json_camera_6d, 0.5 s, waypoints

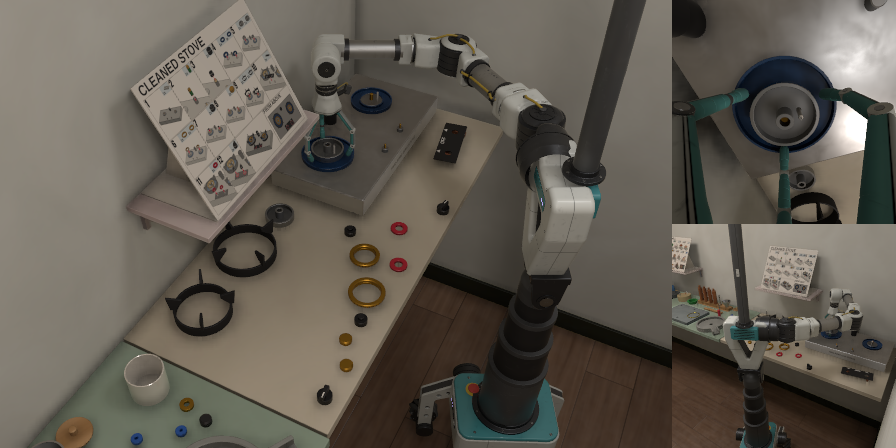R -25 -220 2124, 1 71 70, 23 68 -69, 111, tips 0 -62 199, 53 31 199, -53 31 200. Base. Camera 1434, 0 -71 -70
{"arm": {"position": [-0.025, -0.220, 2.124], "rotation": [0.972, -0.169, 0.163, 0.235, 0.681, -0.694], "gripper": 0.111, "thumb": [0.000, -0.062, 0.199], "index": [0.053, 0.031, 0.199], "middle": [-0.053, 0.031, 0.200]}, "base": [0.000, 0.000, 0.000]}

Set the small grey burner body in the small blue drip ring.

{"arm": {"position": [-0.025, -0.232, 2.114], "rotation": [0.970, -0.176, 0.169, 0.244, 0.688, -0.683], "gripper": 0.112, "thumb": [0.000, -0.062, 0.199], "index": [0.054, 0.031, 0.199], "middle": [-0.054, 0.032, 0.200]}, "base": [0.000, 0.000, 0.000]}
